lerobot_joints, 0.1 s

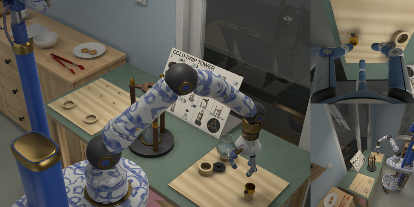R joints 34 41 6 91 -4 49 -87, 502 -253 152, -1 2 -100, 50 86 1, 52, tips 0 -33 146, 29 17 146, -30 17 147. Torso joints 579. Base. Camera -554 -838 1256, 58 58 -57, 70 -72 -1
{"j1.pos": 34.1, "j2.pos": 40.6, "j3.pos": 5.8, "j4.pos": 91.1, "j5.pos": -4.1, "j6.pos": 49.3, "j7.pos": -86.9, "grip.pos": 36, "thumb_x.pos": 0.0, "thumb_y.pos": -33.4, "thumb_z.pos": 146.1, "index_x.pos": 29.2, "index_y.pos": 17.0, "index_z.pos": 146.5, "middle_x.pos": -29.6, "middle_y.pos": 17.1, "middle_z.pos": 146.5, "t1.pos": 578.5, "forward.pos": 0.0, "left.pos": 0.0, "turn_left.pos": 0.0}

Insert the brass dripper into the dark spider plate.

{"j1.pos": 36.2, "j2.pos": 45.5, "j3.pos": 5.6, "j4.pos": 87.9, "j5.pos": -4.2, "j6.pos": 46.9, "j7.pos": -88.8, "grip.pos": 36, "thumb_x.pos": 0.0, "thumb_y.pos": -33.5, "thumb_z.pos": 146.0, "index_x.pos": 29.3, "index_y.pos": 17.1, "index_z.pos": 146.4, "middle_x.pos": -29.7, "middle_y.pos": 17.1, "middle_z.pos": 146.4, "t1.pos": 578.6, "forward.pos": 0.0, "left.pos": 0.0, "turn_left.pos": 0.0}
